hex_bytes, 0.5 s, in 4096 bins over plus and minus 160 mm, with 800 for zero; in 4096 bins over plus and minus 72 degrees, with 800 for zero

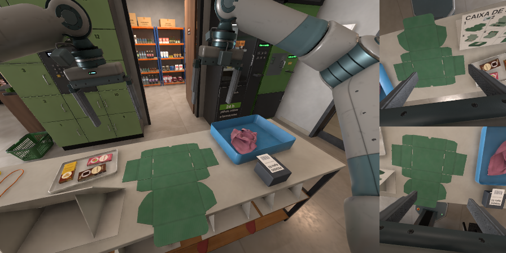R 82 182 444, -8 100 -2, 97 9 21, 128. L -242 219 373, 9 100 2, -97 9 -21, 128. Base. Camera 622, 0 56 83, 100 0 0

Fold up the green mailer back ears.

7E4864C868008008002C07F485DC1B8008008002C0800800800
